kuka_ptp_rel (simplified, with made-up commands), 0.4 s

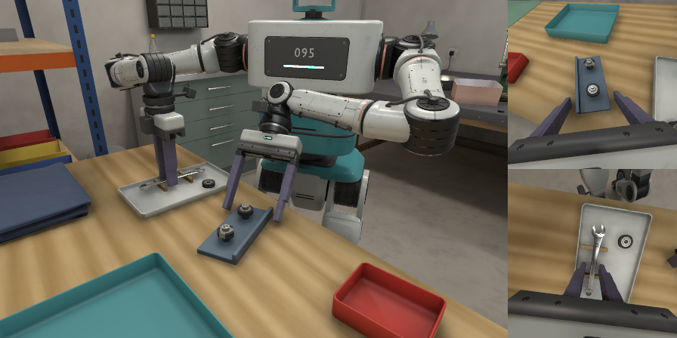R joints 68 63 -65 124 -96 99 -92, 369 -268 824, 0 0 -100, 49 87 0, 31. L joints 76 9 -94 120 -145 103 102, 425 -26 818, 65 -4 -76, -6 -100 0, 102. Torso joints 263. Base. Camera 964 186 1175, -85 -33 -42, -36 93 0

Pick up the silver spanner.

R: PTP_REL {A1 0.05, A2 -0.01, A3 0.03, A4 -0.01, A5 0.07, A6 0.07, A7 0.00}
R: GRIP(0.1)
L: PTP_REL {A1 -0.04, A2 0.00, A3 0.02, A4 0.00, A5 -0.05, A6 0.03, A7 -0.02}
L: GRIP(59.7)
